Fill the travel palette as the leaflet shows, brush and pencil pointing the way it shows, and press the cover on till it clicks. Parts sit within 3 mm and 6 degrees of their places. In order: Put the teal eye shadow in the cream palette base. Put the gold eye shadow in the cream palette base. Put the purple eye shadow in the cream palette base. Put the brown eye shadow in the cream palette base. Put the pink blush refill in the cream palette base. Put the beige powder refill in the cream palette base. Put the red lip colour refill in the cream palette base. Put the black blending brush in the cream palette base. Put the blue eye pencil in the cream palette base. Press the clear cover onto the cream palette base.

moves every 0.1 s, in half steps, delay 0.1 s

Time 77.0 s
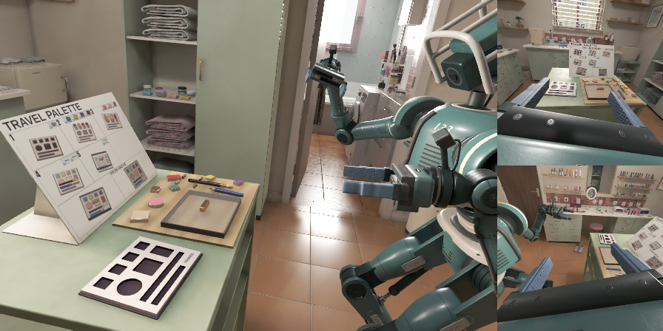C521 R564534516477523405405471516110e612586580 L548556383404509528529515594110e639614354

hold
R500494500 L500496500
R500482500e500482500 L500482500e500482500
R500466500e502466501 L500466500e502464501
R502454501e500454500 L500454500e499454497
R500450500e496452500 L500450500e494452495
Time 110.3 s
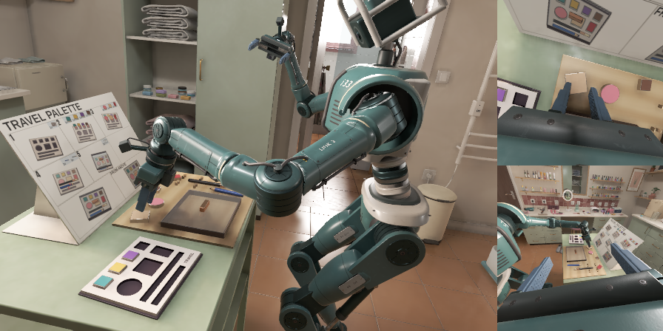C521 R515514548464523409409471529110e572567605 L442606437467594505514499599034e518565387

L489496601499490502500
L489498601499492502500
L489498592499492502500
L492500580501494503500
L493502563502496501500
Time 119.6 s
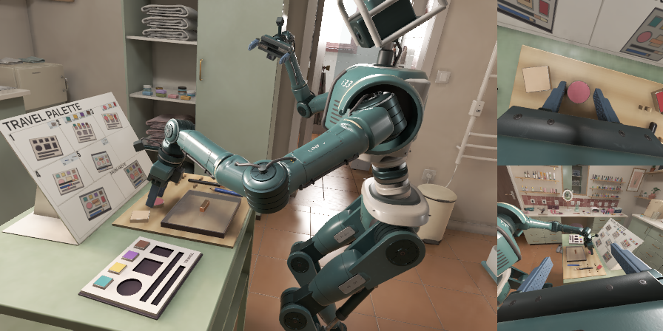C521 R515514548464523409409471529110e572567605 L444611449465594506515500599052e516569393

hold
L500500500
hold
hold
L500500500500500500486
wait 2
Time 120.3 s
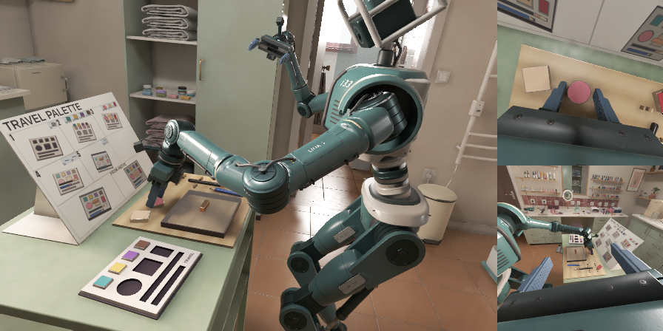C521 R515514548464523409409471529110e572567605 L444612449465594505515500599043e516569393

hold
L500498500
L500482496500500500494
L502464486500498500500
L505462456500494500500
L508472429500490500500
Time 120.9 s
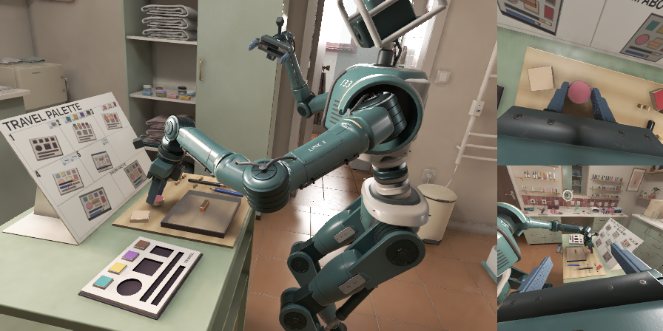C521 R515514548464523409409471529110e572567605 L444607446465594505514500599043e517566390

L511486408500488500500
L511494399500486500500
L511498393500484500500
L513500394500482500500
L513500394500482500500
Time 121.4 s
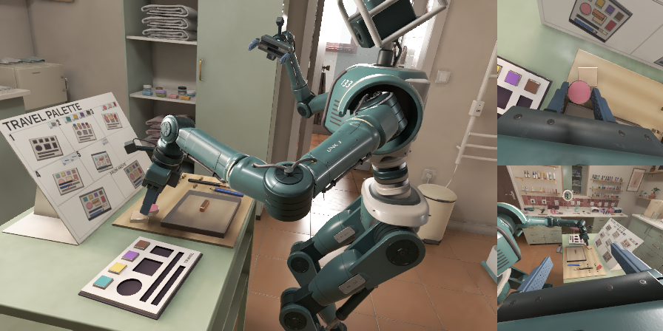C521 R515514548464523409409471529110e572567605 L447604420465594501501500600043e528561373

L510500395498482499500
L510500395498482499500
L512500396500482500500
L513500394500482500500
L512502396500484500500
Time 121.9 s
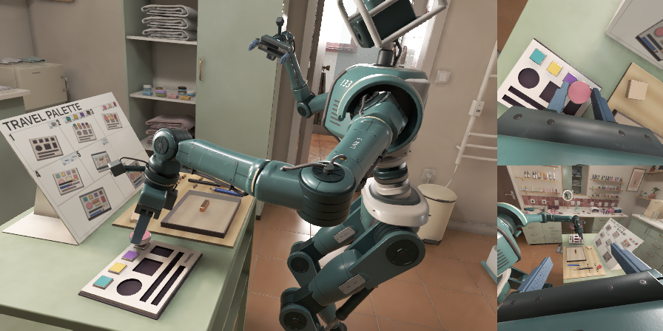C521 R515514548464523409409471529110e572567605 L451604391465594494484500599043e540554363

L510504406500486500500
L510510421500490500500
L507518446498492499500
L505524469
L501520487
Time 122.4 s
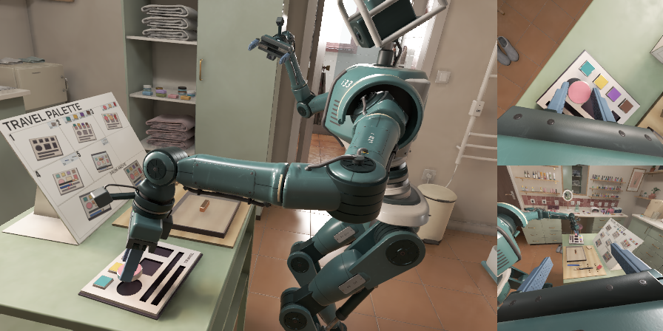C521 R515514548464523409409471529110e572567605 L453607370466594491473500596043e545551359

L502512496
hold
hold
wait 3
L498502499
L498506499
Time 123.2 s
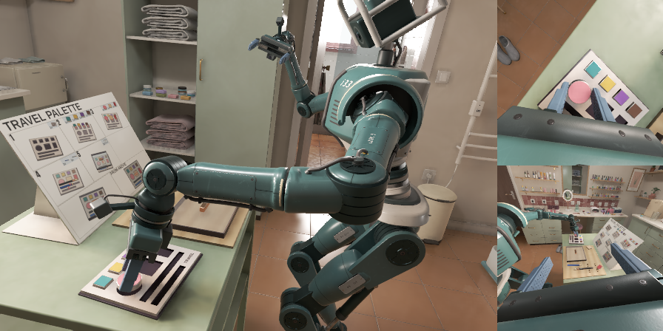C521 R515514548464523409409471529110e572567605 L453609369466594490473500596043e545551359

L499510502
L500512500
L500510500
L500510500
L500508500
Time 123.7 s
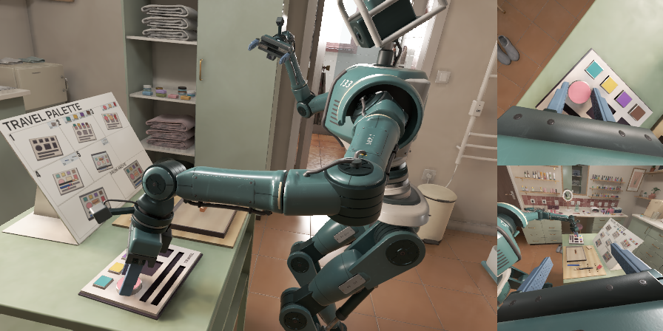C521 R515514548464523409409471529110e572567605 L453612369466594490473501596043e545552359

hold
hold
L500500500502500501510
hold
hold
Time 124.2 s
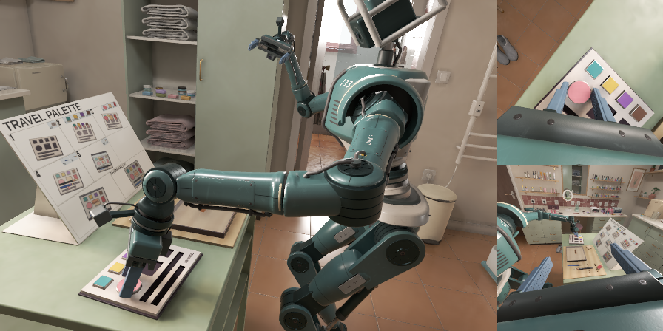C521 R515514548464523409409471529110e572567605 L453612369466594491473500596052e545552359

L500500500
L499498502
L499484506
L497470516
L491470540
L484478565500502500500e474506514
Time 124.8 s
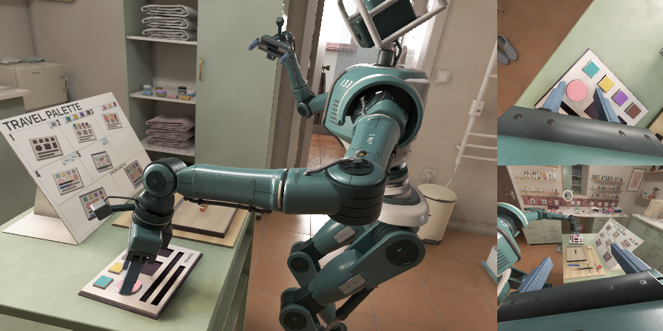C521 R515514548464523409409471529110e572567605 L453608371466594491473500596053e544552360

L481488581498504499500e463514523
L481492590500504500500e460526530
L480498596500504500500e457530536
L479498594500504500500
L478498596500506500500
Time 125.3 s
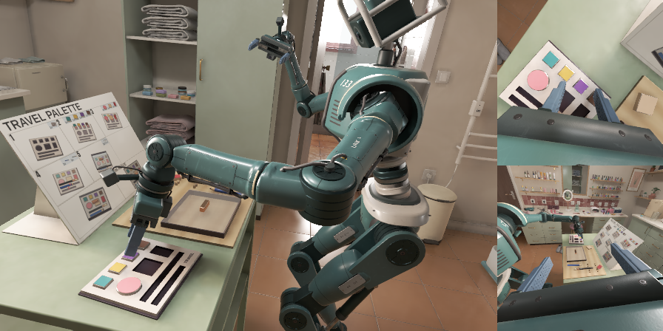C521 R515514548464523409409471529110e572567605 L447605398466594492477500597053e533558368

L479496594
L478496591501504498500
L479498589501504498500
L483500580500504500500
L486500564
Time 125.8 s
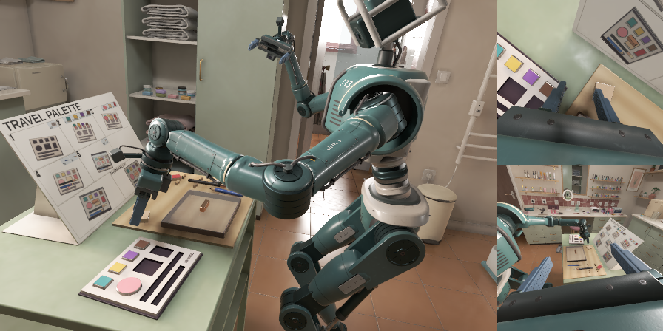C521 R515514548464523409409471529110e572567605 L441605422466594493481500598053e520563382

L490502546
L493504530502502501500
L496504514
L498502504500500500500
hold
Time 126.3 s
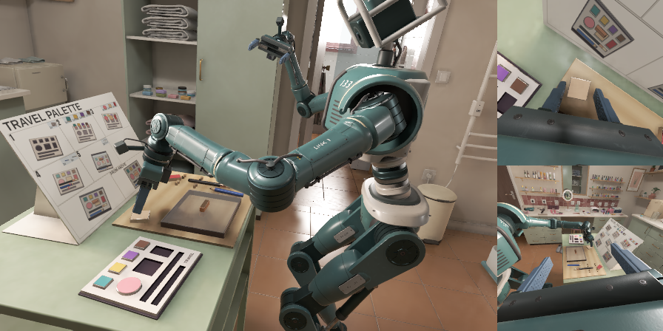C521 R515514548464523409409471529110e572567605 L439605430466594494482500598053e517564387

hold
hold
L500514500500502500500
L498528499
L498532499
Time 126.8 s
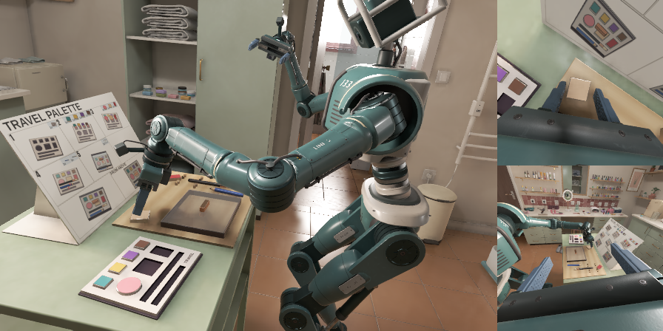C521 R515514548464523409409471529110e572567605 L439609430466594494483500598053e518565388

L498524499
L500512500
hold
hold
L500500500
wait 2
L500500500500500500485
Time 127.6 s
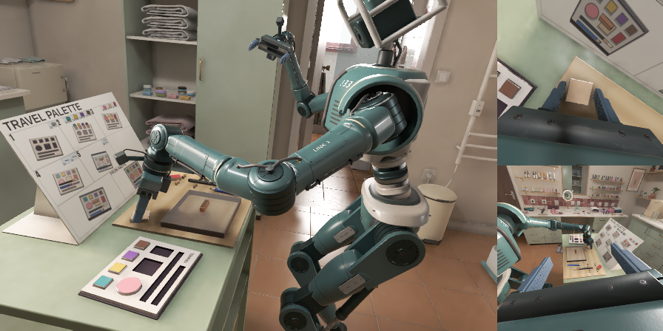C521 R515514548464523409409471529110e572567605 L439612430466594494483500598053e518566388

hold
hold
hold
L501490498
L502474496500502500494
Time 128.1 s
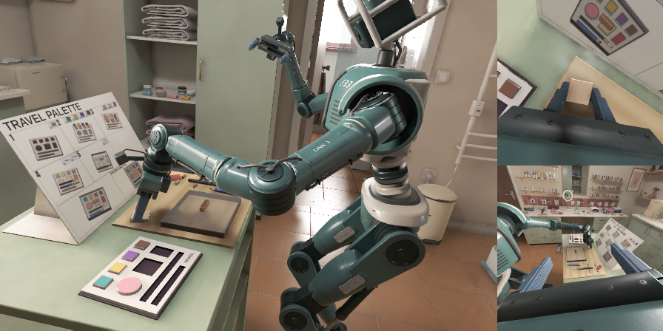C521 R515514548464523409409471529110e572567605 L439610429466594494483500599043e518566388

L506464481500506500500
L518466455500510500500
L527476435500518500500
L531488422500524500500
L534496415500526500500
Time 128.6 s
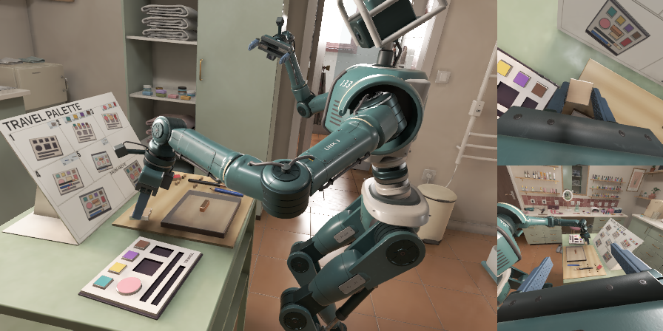C521 R515514548464523409409471529110e572567605 L445604416465594499496500600043e526561375

L535498413501526498500
L534500415501526498500
L535500413500526500500
L535502419500524500500
L530506430500520500500
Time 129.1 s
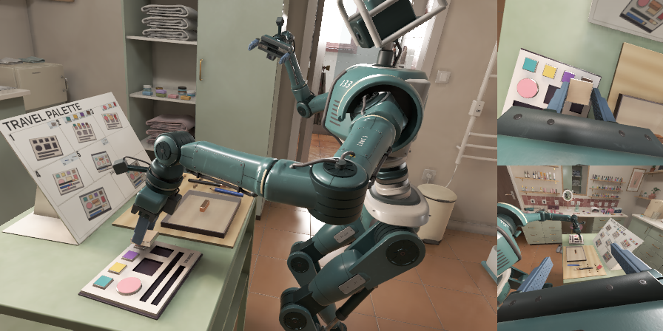C521 R515514548464523409409471529110e572567605 L455604391466594508522500597043e543552360

L521514448500514500500
L512520468500508500500
L506522483
L502516495
L502508501
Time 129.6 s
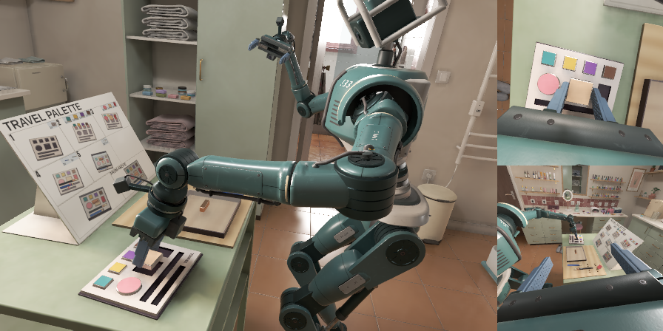C521 R515514548464523409409471529110e572567605 L458608384467594510528500596043e548548357

L499502502
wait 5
L500500500
L500504500
L500508500
L500510500
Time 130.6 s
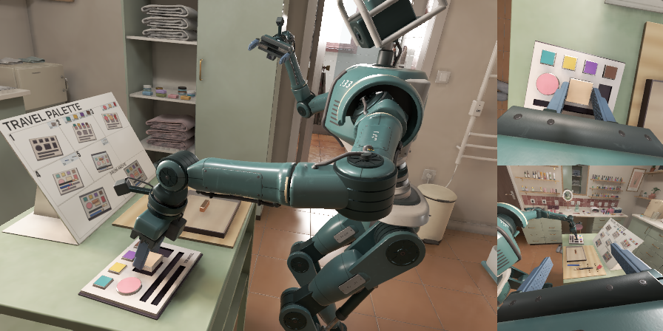C521 R515514548464523409409471529110e572567605 L458609384467594509528500596043e547549358

L501508498
L501508498
L500508500
L502510501
L502510501
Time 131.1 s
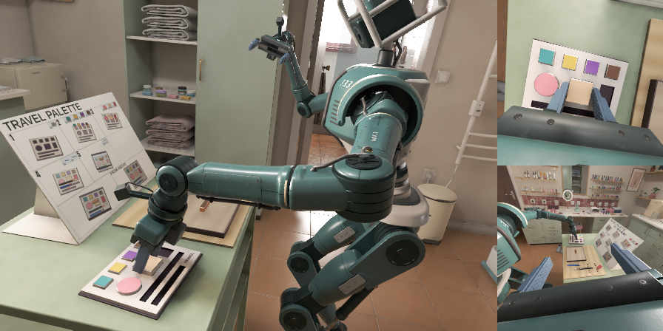C521 R515514548464523409409471529110e572567605 L458612384467594509528500596043e547550358

hold
hold
L500502500500500500510
L500502500500500500506
hold
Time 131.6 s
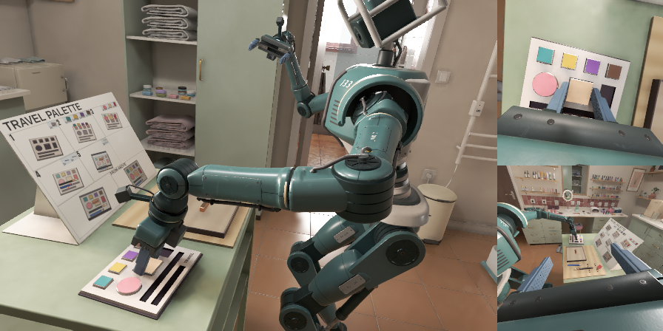C521 R515514548464523409409471529110e572567605 L458613385467594509527500596049e547550358

hold
L498498499
L498482499
L499462508500498500500
L497452531500494500500
L493456558500490500500
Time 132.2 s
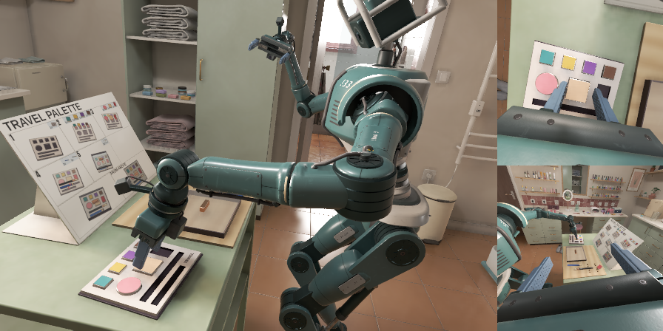C521 R515514548464523409409471529110e572567605 L458606387466594509525500597049e547549358

L491472582500486500500
L489488596500484500500
L489498601500482500500
L489500601500482500500
L489500602500482500500
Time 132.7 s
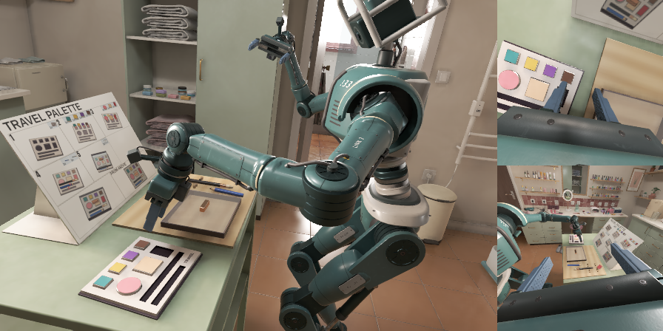C521 R515514548464523409409471529110e572567605 L454602416465594503508500600049e534558367

L490500603500480500500
L489500601500480500500
L489500601500480500500e443520573
L490502599500480500500
L489500601500480500500
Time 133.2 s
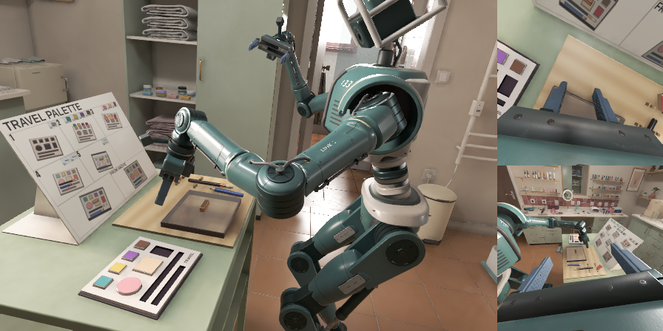C521 R515514548464523409409471529110e572567605 L452602441466594497490500600049e518565387

L489500601500480500500
L491500601500482500500
L491500601500482500500
L489500601500482500500
L491502601500482500500
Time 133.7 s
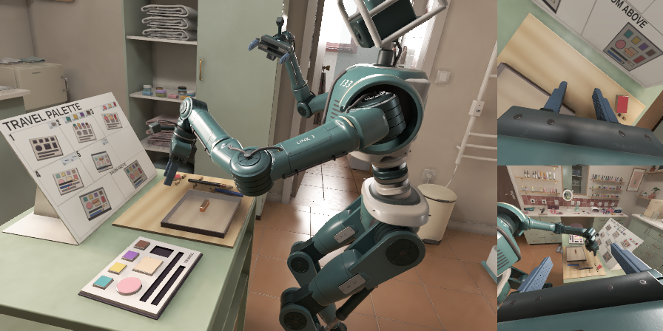C521 R515514548464523409409471529110e572567605 L449602472467594490471500596049e507567413

L490502599500484500500e478476596
L491504588499488502500e485472586
L492506571499490502500
L496514547502494501500
L498518523502496501500
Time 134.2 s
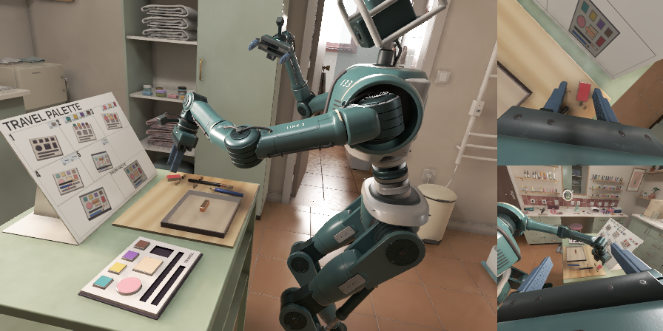C521 R515514548464523409409471529110e572567605 L447604491468594486462500592049e505562435

L499512508
hold
hold
hold
L500502500
hold
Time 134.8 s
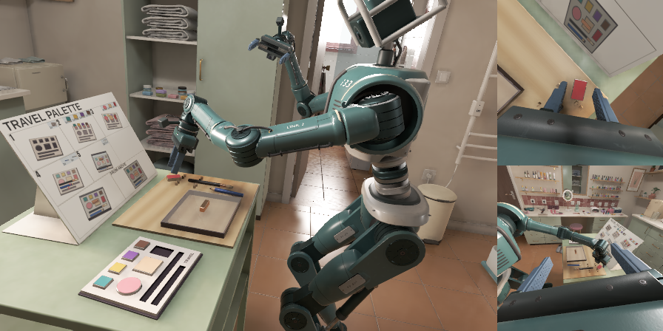C521 R515514548464523409409471529110e572567605 L447605492468594487461500592049e505563437

hold
hold
L500506500500500500484
L499512502
L499514502
L502514501500502500500
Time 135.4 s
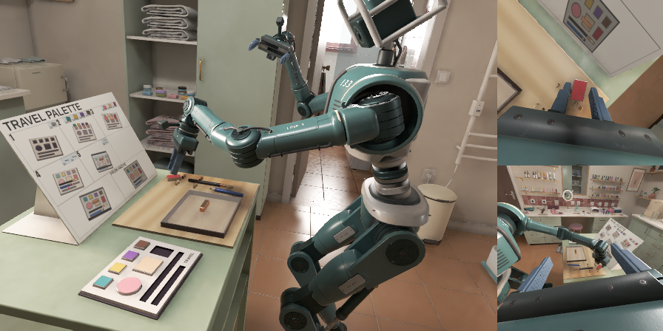C521 R515514548464523409409471529110e572567605 L447608492468594487461500592033e505564437

L500516500
L500516500
L500514500
L500512500
hold
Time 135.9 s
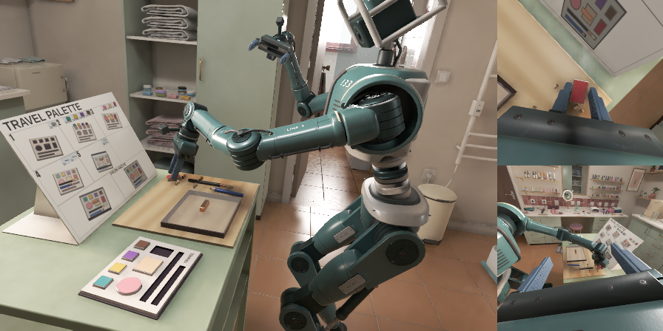C521 R515514548464523409409471529110e572567605 L447612492468594487461500592033e506565437

L500502500
hold
hold
L500500500500500500489
hold
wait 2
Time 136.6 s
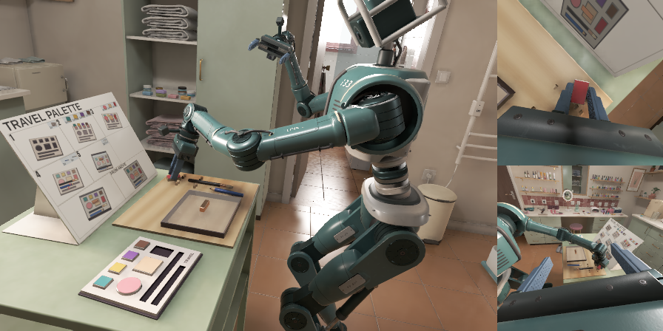C521 R515514548464523409409471529110e572567605 L447612492468594487461500592027e506565437

L500490500500500500494
L501470498
L502454481500504500500
L506450457501510498500
L510460430501514498500
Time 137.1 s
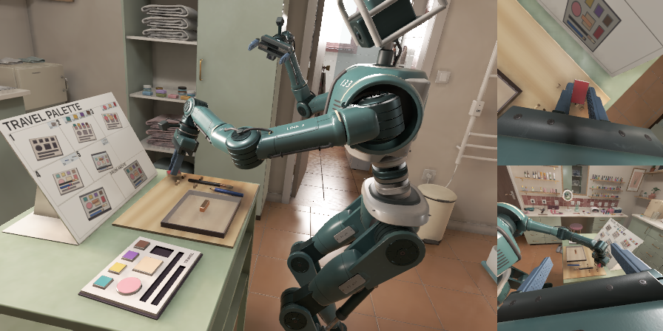C521 R515514548464523409409471529110e572567605 L447603488468594488465500594027e504563431

L512478411498516499500
L515492399498518499500
L515498399501518498500
L516502397501520498500
L516502397500522500500
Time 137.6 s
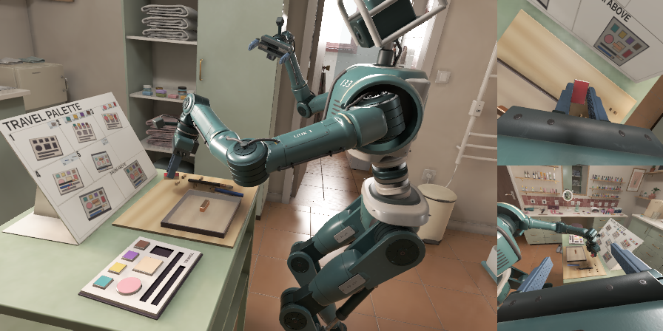C521 R515514548464523409409471529110e572567605 L451600464466594493480500598027e509564402

L515500399500522500500
L516500397499522497500
L515500399501522498500
L515500399500520500500
L515500399500520500500
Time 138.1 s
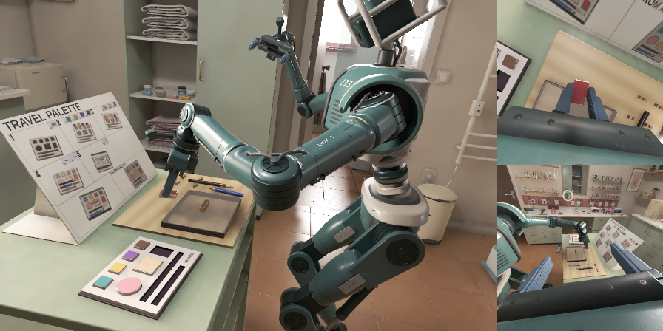C521 R515514548465523409409471529110e572567605 L456600433466594501503500600027e524559377

L515500399500522500500
L516500397500520500500
L517502400500518500500
L514508405500516500500
L512520420500514500500
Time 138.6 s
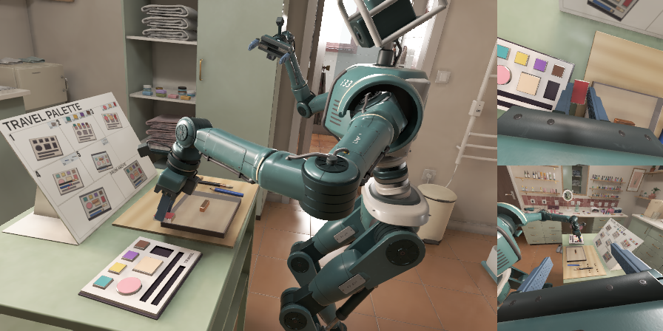C521 R515514548464523409409471529110e572567605 L460601408466594507520500598027e542550360

L509528442500510500500
L505534469500506500500
L502530490498504499500
L501520498
L499510502
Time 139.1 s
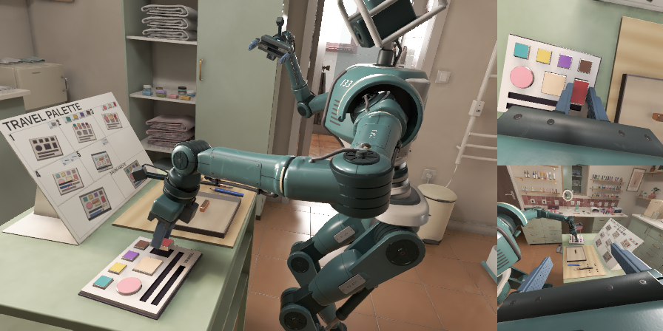C521 R515514548464523409409471529110e572567605 L462608397467594509527501596027e546548358

hold
L500500500
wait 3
L500502500
L500506500
L500510500
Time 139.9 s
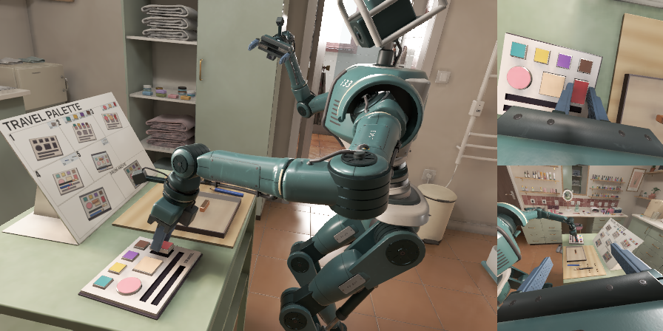C521 R515514548464523409409471529110e572567605 L461610397467594509527501596027e546549358

L500512500
L500512500
L500510500
L500508500
hold
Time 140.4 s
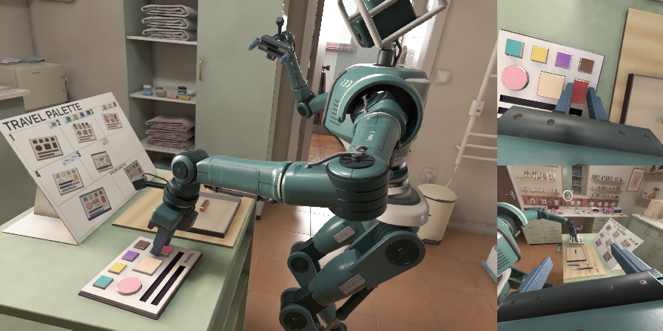C521 R515514548464523409409471529110e572567605 L461613397467594509527501596027e546550359

hold
L500500500500500500510
L500500500500500500506
hold
hold
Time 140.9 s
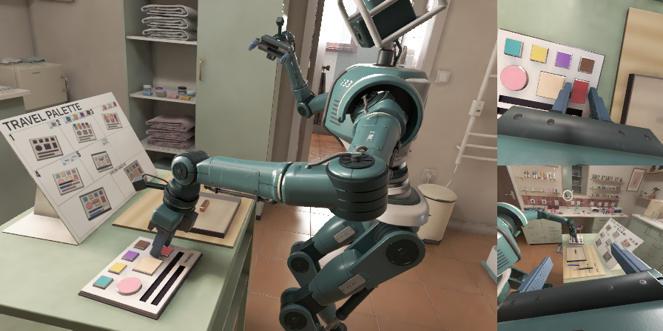C521 R515514548464523409409471529110e572567605 L461613397467594509527501596033e546550359

L500496500
L501480503
L500460509501500498500
L505450533500500496500
L509456561499498493500
L512472585497498492500
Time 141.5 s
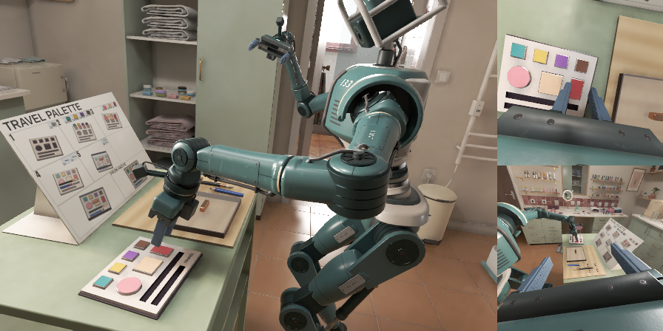C521 R515514548464523409409471529110e572567605 L463603404470595508526500596033e543550360

L514488599496498489500
L516496604497496488500
L517498607497496488500
L516500606497498488500
L516502604497498488500e438522569
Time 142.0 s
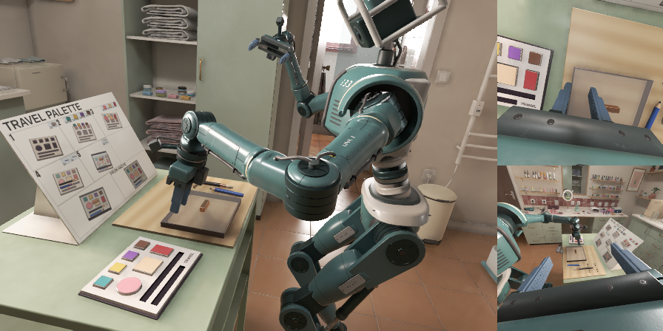C521 R515514548464523409409471529110e572567605 L467601430479598505524500597033e526559374

L516502604499496488500e441514572
L516500606499496488500e444514580
L516500606497496488500e449516587
L518500605497498488500
L518500605499498488500
